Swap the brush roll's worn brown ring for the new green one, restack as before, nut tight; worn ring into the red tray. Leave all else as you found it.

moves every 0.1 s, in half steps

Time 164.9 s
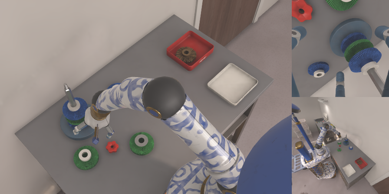C557 R437776393473595516419469549123t500431646i560535646m440534647e499658349

R476552418481504469500
R480548423483504470500
R481544431485502474500
R487532451487500481500
R491520471493500490500
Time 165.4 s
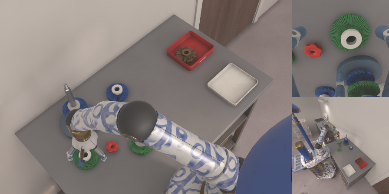C557 R432788374498600502415497553123t500431646i560535646m440534647e485670342

R497508488496500495500
hold
hold
hold
R500504500
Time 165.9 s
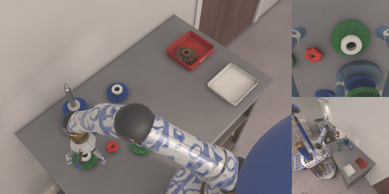C557 R432789372500600500415500553123t500431646i560535646m440534647e484672342

R500514500
R500528500
R501540498
R501548498e482528501
R500548500e482530501
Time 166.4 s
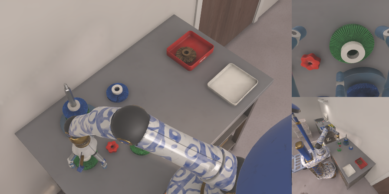C557 R432797372500600500415500553123t500431646i560535646m440534647e481677343

R500540500
R502530501
R503518500
R500510500
R500502500
